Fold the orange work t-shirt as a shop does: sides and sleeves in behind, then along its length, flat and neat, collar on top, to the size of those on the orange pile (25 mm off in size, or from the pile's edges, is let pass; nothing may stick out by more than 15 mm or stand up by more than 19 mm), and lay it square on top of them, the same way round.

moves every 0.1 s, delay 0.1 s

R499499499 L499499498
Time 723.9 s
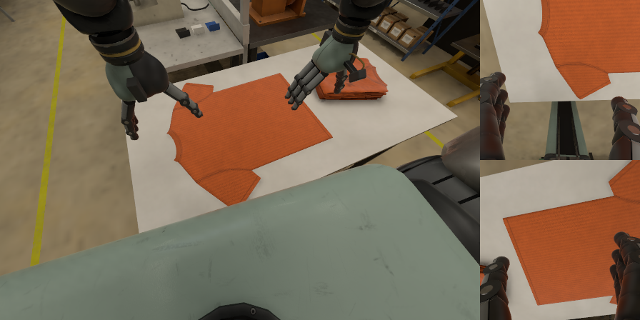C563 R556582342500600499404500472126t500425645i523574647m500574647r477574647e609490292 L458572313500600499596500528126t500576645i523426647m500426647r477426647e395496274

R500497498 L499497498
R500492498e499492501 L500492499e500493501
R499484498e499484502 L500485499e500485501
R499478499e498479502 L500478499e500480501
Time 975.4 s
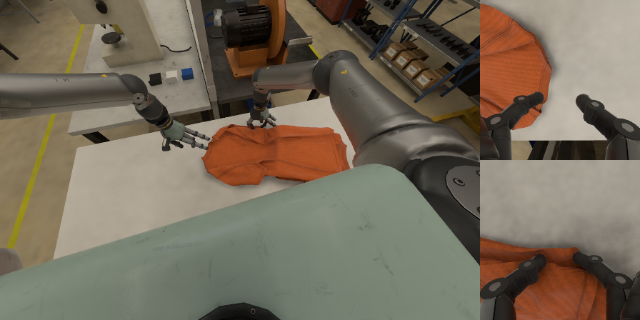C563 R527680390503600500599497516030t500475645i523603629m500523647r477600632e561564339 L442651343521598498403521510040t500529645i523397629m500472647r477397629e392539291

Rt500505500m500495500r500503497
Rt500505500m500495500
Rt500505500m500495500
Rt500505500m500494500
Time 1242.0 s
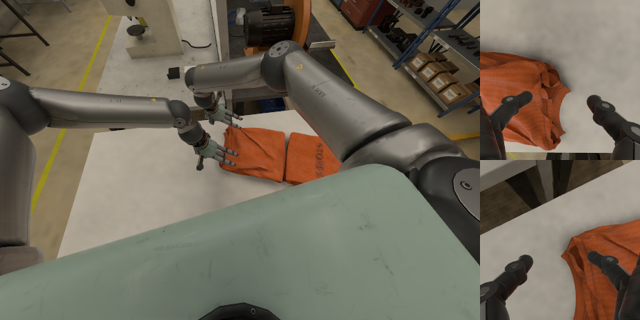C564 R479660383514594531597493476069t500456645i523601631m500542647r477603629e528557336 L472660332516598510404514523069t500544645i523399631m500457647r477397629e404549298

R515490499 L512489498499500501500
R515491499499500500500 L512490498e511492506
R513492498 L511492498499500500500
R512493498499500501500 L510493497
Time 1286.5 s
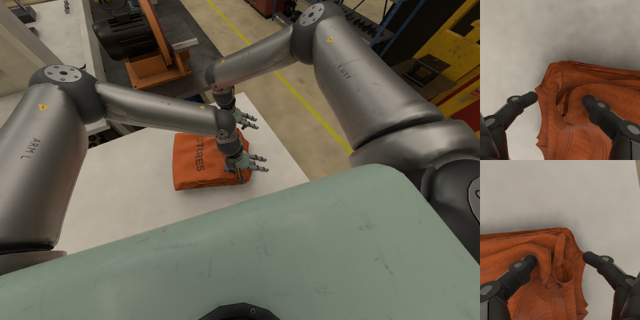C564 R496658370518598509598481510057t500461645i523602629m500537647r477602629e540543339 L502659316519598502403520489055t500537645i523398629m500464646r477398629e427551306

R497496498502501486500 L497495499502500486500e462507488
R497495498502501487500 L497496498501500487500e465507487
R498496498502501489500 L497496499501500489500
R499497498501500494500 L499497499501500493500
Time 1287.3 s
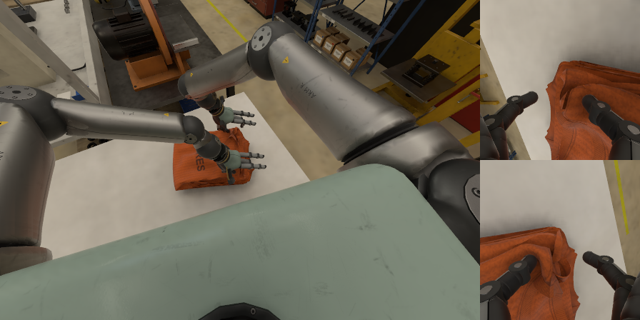C564 R495656369541591511591458508057t500461645i523602629m500537647r477602629e519548332 L502656316542591505410542490055t500537645i523398629m500464646r477398629e407555300

hold
hold
hold
R500499499500500498500t500503500m500497500 L499500499500500499500t500497500m500503500
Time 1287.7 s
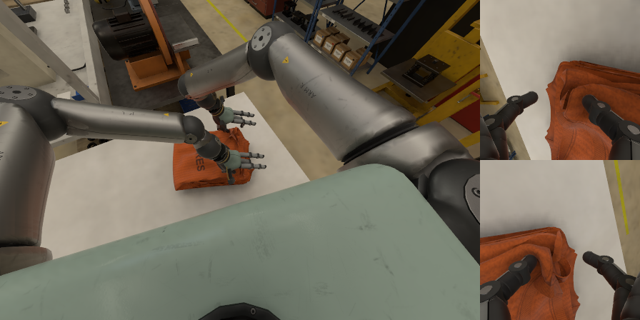C563 R496656369541591511591458508057t500461645i523602629m500537647r477602629e519548332 L502656316542591505410542490055t500537645i523398629m500464646r477398629e407555300

R498500499501500497500t500507500m500493500 L497500499500500497500t500493500m500506500
R496500498501500496500t500510500m500490500 L496500498501500497500t500490500m500510500
R496500497500501496500t500512500m500489500 L496500498501500497500t500488500m500511500
R497500497500501497500t500512500m500489500 L497500499500500496500t500497500m500501500
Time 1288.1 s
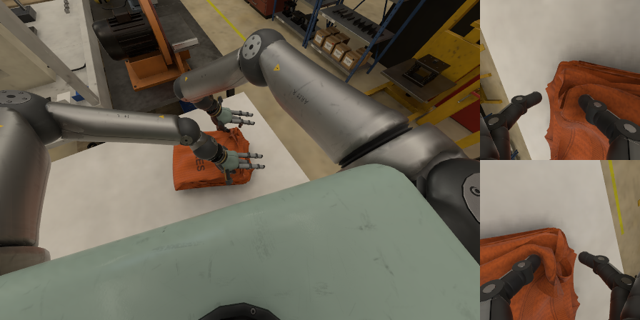C564 R494656369545589511589454507044t500468645i523602629m500529647r477602629e515550330 L501657316545589505412546490042t500531645i523398629m500471647r477398629e404556298

R498500499501500497500t500504499m500495499r500499501 L497500499500500496500t500495499i500502501m500507499r500502502
R498500499501500497500t500501500m500499500r500501500 L497501499t500499500i500499500m500501500r500500501
R498501498t500502500m500498500 L498501499501500499500t500495500m500505500
R499501498t500503499m500496499r500499500 L498501499m500504500
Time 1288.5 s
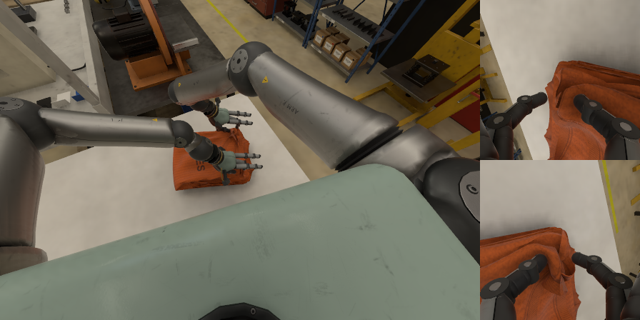C563 R493657369549586512587450506030t500475645i523602629m500523646r477603629e509553327 L499657316549587505414550490032t500526645i523398630m500476646r477397629e400558296

R499500499t500508498i500496503m500489497r500497503 L498501498t500497499i500500501m500505499
R499500498t500502500i500500499m500499500r500501499 L498501499t500492497i500504504m500513496r500502502
R499501498t500502500i500501500m500497500r500502498 L499501499t500499500i500501500m500499500r500498498
Rt500499501i500503498m500504502r500503497 Lt500496499i500501501m500504499r500499499
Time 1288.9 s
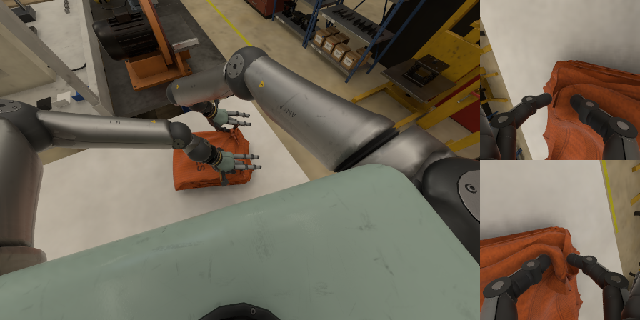C563 R492657369549586512586450506021t500479644i523601630m500517645r477600632e507555325 L498658315550587506414550491017t500520643i523400631m500485644r477400632e399559295

Rr500503497 Lt500502501i500497497m500495502r500497497
Lt500501501r500497497
Li500497497
Lt500501501i500497497m500498501
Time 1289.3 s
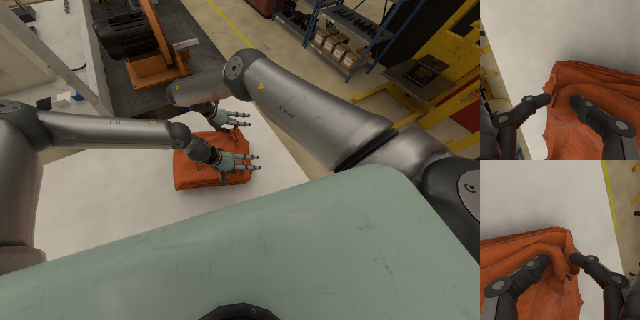C563 R491657369549586512586450506023t500478645i523603629m500519647r477599632e507555325 L498658315550587506414550491022t500521644i523400631m500481646r477400631e399559295

L500499499r500496497
hold
R501499498 Lr500498498
R502499498
hold
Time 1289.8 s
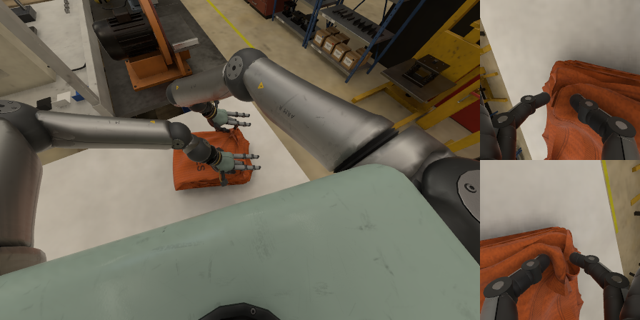C563 R491657369549586512586450506024t500478645i523603629m500520647r477599632e507555325 L498658315550587506414550491024t500522645i523400631m500480647r477397629e399559295

hold
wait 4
R502499498
Rt500502500m500498500r500503497 Lt500498500i500498498m500502500
R500500498500500501500t500501500m500498499 L500500499m500503499
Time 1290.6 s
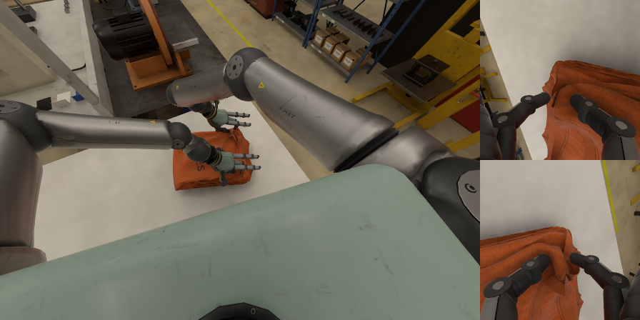C563 R492657369549586512586450506024t500478645i523603629m500520647r477599632e507555325 L498658315550587506414550491024t500522645i523400631m500480647r477397629e399559295

R500501499500500503500t500504499i500499501m500492498r500502498 L499501499499500501500t500494498i500499499m500510497r500503503
R502501499499499505500t500501500i500499500m500498500r500503497 L499501499499500504500t500499500i500497497m500501500r500499500
R503500499499499508500t500502500m500498500 L501501500499500508500t500495499i500498498m500506499r500502501
R504500500499499513500t500506498i500498501m500492497r500502498 L504501500499500512500t500500501i500496497m500497502r500499499
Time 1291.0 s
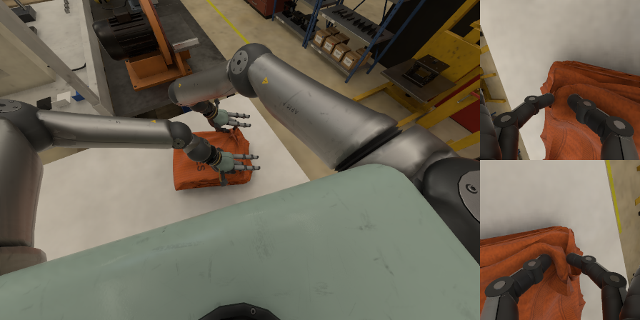C563 R492658369546588511588454507016t500480644i523602630m500515646r477599633e511553327 L497658315548588505413548490014t500518644i523401632m500486645r477398630e400558296

R505501500498499516500t500511497i500497502m500485494r500498501 L505501499498500516500m500498501r500498498e537485520
R505500500497499517500i500496503r500496503 L505501499498500518500e546483521
R504500499497499518500t500506498i500496503m500494498r500495504 L505502499498500518500e549487518
R503500499498499518500t500503500i500497502m500500501r500497502 L504502499498500518500e548491514
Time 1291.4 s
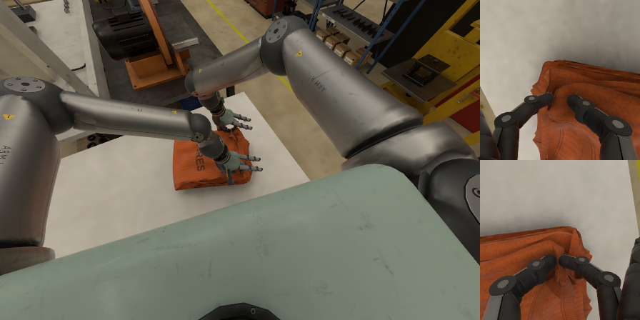C564 R492659369526596510596473509001t500487643i523593637m500505642r477594637e528546336 L498659315528596503405528489016t500518645i523398630m500484647r477399631e414552303

R502501499498499517500t500501500m500502502 L502502499499500517500e548493511
R502502499498499516500t500500501i500502498m500503502r500501499 L502502499499500516500
R502500500499499514500i500506496m500503502 L502501499498500513500
R502501500499499511500t500499501i500508494 L501501499499500511500
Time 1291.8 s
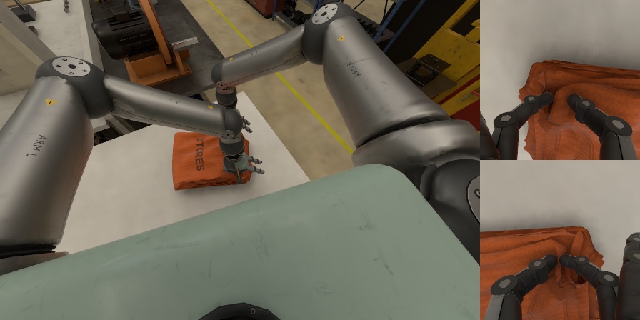C564 R492659369501600507599498511002t500488643i523587641m500507644r477590639e549544341 L498659315503600501401503489017t500518645i523397629m500484647r477399631e434548308

R500501499499499507500i500509493r500502498 L500501499499500508500
R499500498499500504500i500507494m500502501r500503498
Ri500507494r500504497
R499499498500500500500i500508494r500504497
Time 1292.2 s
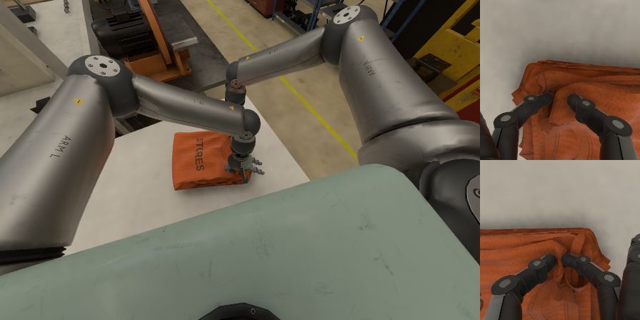C564 R492659369488599506599511512005t500487644i523592638m500510645r477594636e558545341 L498660316491600499401491489017t500518645i523397629m500484647r477399631e443548308

Rr500504497
R500499499t500495501m500506501r500507494
Ri500504497r500506495
Ri500504496
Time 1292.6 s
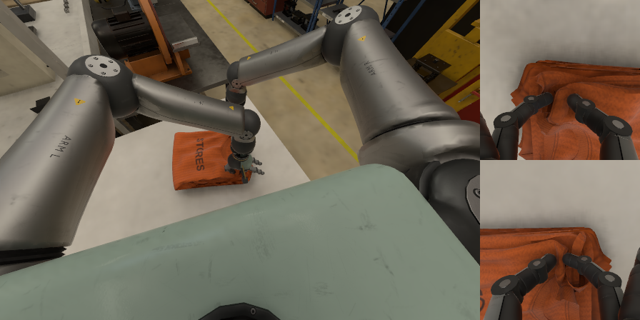C564 R492659369489599506599511512010t500485644i523599633m500513646r477600632e558545341 L498660316491600499401491489017t500518645i523397629m500484647r477399631e444548308

hold
Rm500501500
hold
hold
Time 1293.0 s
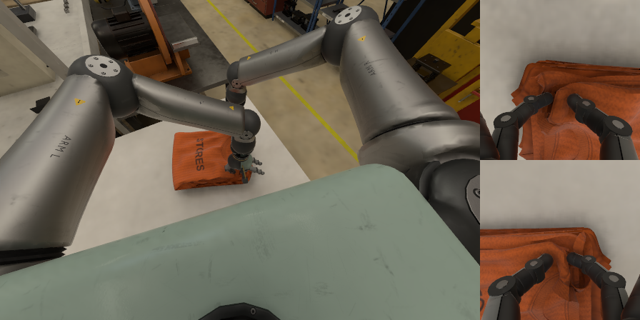C564 R492659369489599506599511512016t500482645i523602629m500516647r477603629e558545341 L498660316492600499401491489017t500518645i523397629m500484647r477399631e444548308

R499499499500500501500t500503500m500497500 L498500498500500503500t500497500m500502500r500498498
R498499499500500502500t500505500m500495500 L496501498500500506500t500495500m500505500
R498499499500500502500t500505500m500495500e500499501 L496500498500500506500t500495500
R499499499500500502500t500505500m500495500 L497499499500500505500t500495500m500505500
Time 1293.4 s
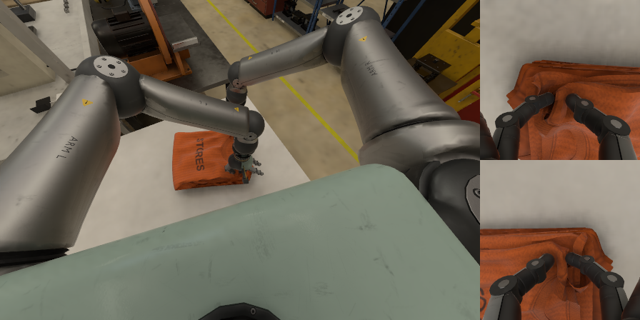C564 R492659369487599506599512512011t500485645i523602629m500513647r477603629e559546341 L497660315486599499402486489012t500515645i523397629m500486647r477400631e447548308

R499499499500499502500t500505500m500495500 L497500499499500505500t500495500m500505500
R500500498500499502500t500505500m500495500 L497500498499500504500t500495500m500505500
R500499499500500502500t500505500m500494500 L499499499500500503500t500495500m500506500
Rt500505500m500494500 L499499499t500494500m500506500
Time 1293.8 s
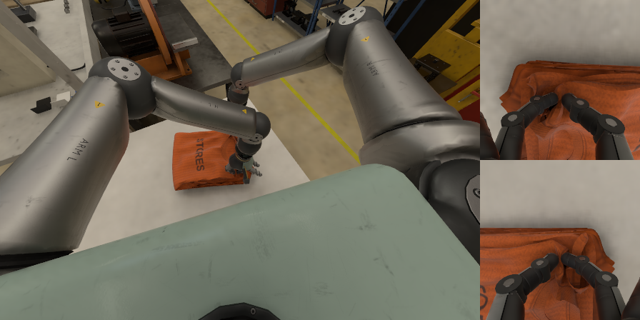C564 R492660369484599505598515513001t500490645i523602629m500508647r477603629e560546341 L496661315480598497403480489002t500511645i523397629m500491647r477400631e451549308

R499499498t500506499m500494499 Lt500494499m500507499
Rt500505499m500495499 Lt500493499m500508499
Rt500508496i500499501m500489495r500499501 Lt500494497i500501501m500510496r500498498
Rt500513494i500496504m500482491r500496503 Lt500488495i500504503m500518492r500501500
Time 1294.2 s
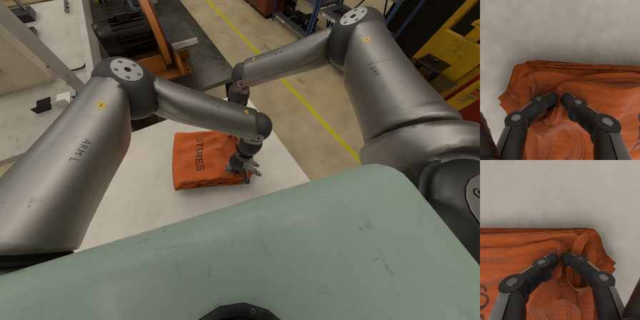C564 R492660369483598505598516512000t500490646i523602629m500508648r477603629e561546341 L496661315479598498403479489001t500509647i523397629m500491649r477400631e452549307

Rt500516492i500494505m500476487r500493506 Lt500483492i500506505m500525487r500504503
Ri500494505 Li500506505m500525487r500506505
Ri500494505r500494505 Li500506505r500505504
Ri500494505r500494505 Li500506505r500503502
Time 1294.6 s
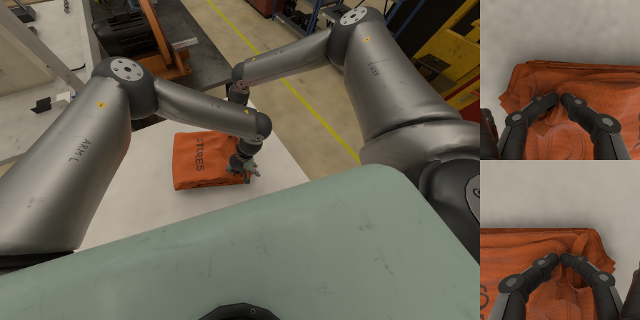C564 R492660369483598505598516512000t500490646i523596635m500507648r477596635e561546341 L496661315479598498403479489000t500509646i523404635m500492649r477407638e452549307

R499499499i500493505m500477488r500494505 Li500507505r500503502
R498499499 L499500498i500507504
Rr500497502 Li500504503r500503502
Ri500496502 Li500505503
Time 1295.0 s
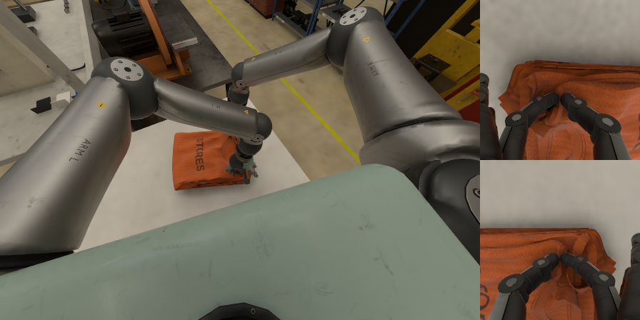C564 R491660369483598505598516512000t500490646i523589640m500507648r477589640e560546341 L496661315479598498403479489000t500509646i523412640m500492649r477410639e452549307

Ri500495503 L499499499i500505503
Ri500495503r500501499 Li500502501
Ri500495503 Li500502501
Li500502501
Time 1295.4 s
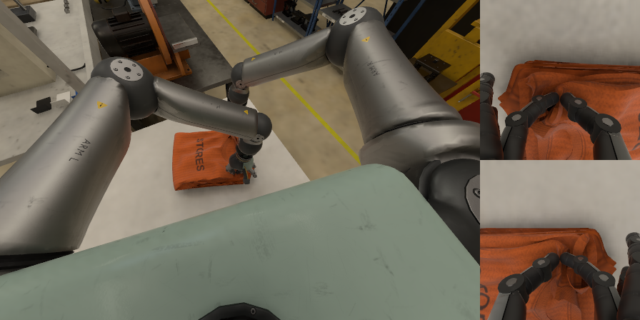C564 R491660369483598505598516512000t500490646i523584643m500507648r477585642e560546341 L496661315479598498403479489000t500509646i523415642m500492649r477412641e452549307

Ri500498501
Li500502501
hold
R499498499500500499500 L499498499500500499500i500502501
R500495499i500499500 L499496499500500498500
R500493499500500498500 L499494499501500497500
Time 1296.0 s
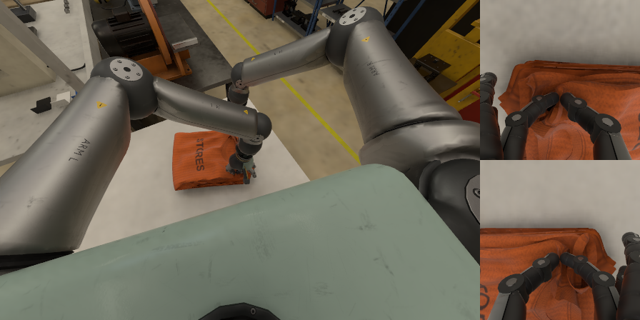C564 R491660369484599505598516512000t500490646i523582644m500507648r477584643e560546341 L496660315479598498403479489000t500509646i523418644m500492649r477413641e452549308

R500492499501500498500i500499500 L500493498501500496500
R499490499501500498500i500498501 L500491498500500496500i500501500
R501490499500500497500i500497501 L500491499500500495500
R501490498500500497500 L500491499501500495500i500501500
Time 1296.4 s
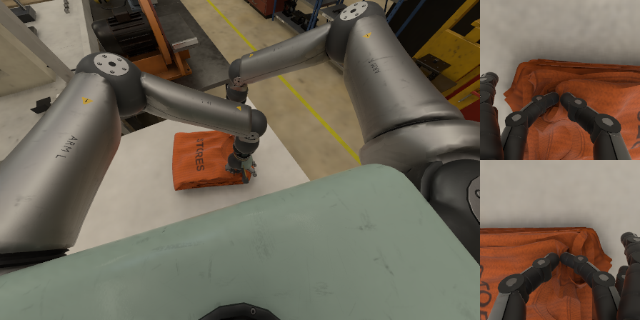C564 R492657369486599506598513512000t500490646i523580644m500507648r477584643e559543341 L497658315484599498402484489000t500509646i523419644m500492649r477413641e447547308

R501491498501501497500 L500490499501500496500i500502501
R500492499501501497500 L501490499500500497500i500503501
R500493499500500497500 L502491499500500497500
R500495499 L501494498500500497500
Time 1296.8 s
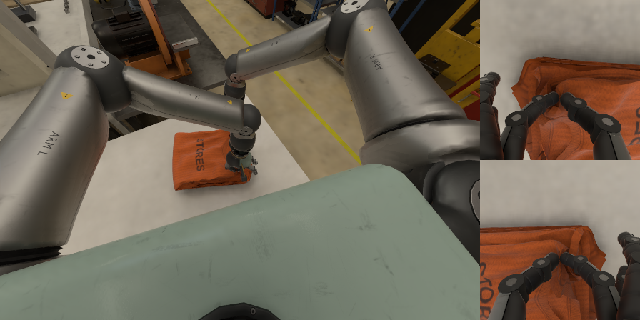C564 R492653369491599506599509512000t500490646i523577645m500507648r477584643e558541341 L497654315491600499401491489000t500509646i523421645m500491649r477413641e442544308

R500497498
hold
hold
hold
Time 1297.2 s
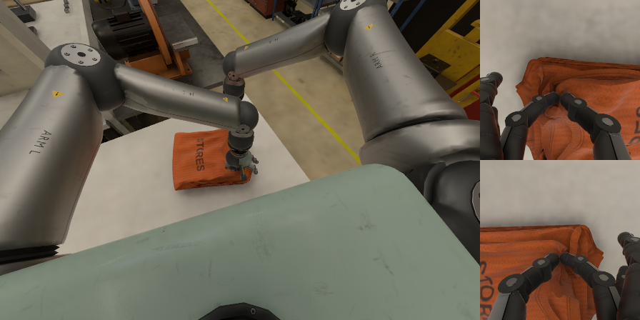C564 R493652369492600506599507512000t500490646i523577645m500507648r477584643e557540341 L498653315493600499401493489000t500509646i523423645m500491649r477413641e440544308

hold
R499499499
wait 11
R500496499 L499496499
R500492499 L500493499e499493500
R501489499 L501490499501500499500
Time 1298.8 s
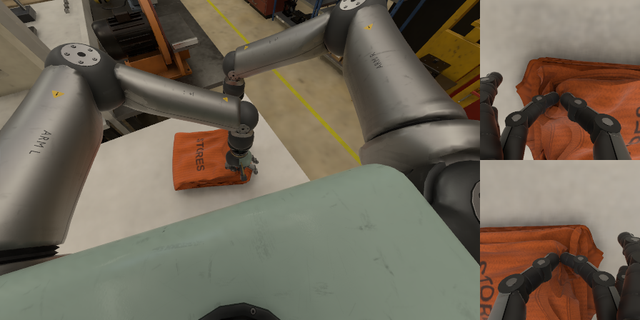C564 R493651369492600506599507512000t500490646i523577645m500507648r477584643e557539340 L498652315493600499401493489000t500509646i523423645m500491649r477413641e440543308

R501489499501500499500 L501489498
R501488499 L500488498500500498500
R500489499500500499500 L500489498
R500490499 L500490499500500499500
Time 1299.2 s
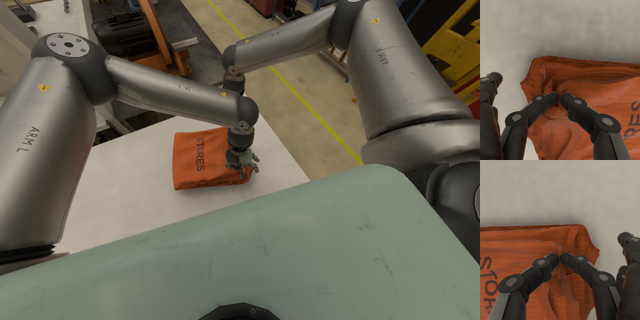C564 R493646370493600507599506512000t500490646i523577645m500507648r477584643e558536340 L498647315495600499401495489000t500509646i523423645m500491649r477413641e438540308

R500491499500500499500 L500492499500500499500
L500495499
hold
R500499499
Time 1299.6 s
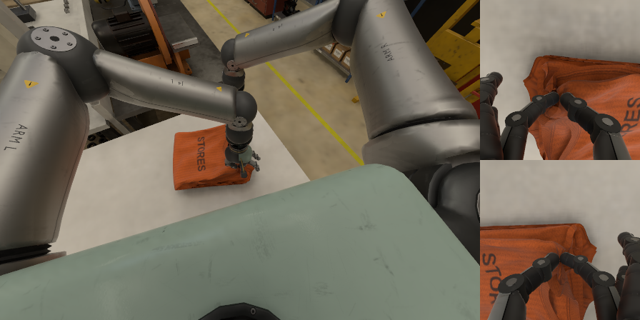C564 R493644370494600506599505512000t500490646i523577645m500507648r477584643e558535340 L498645315496600499401496489000t500509646i523423645m500491649r477413641e437538307

hold
hold
hold
hold
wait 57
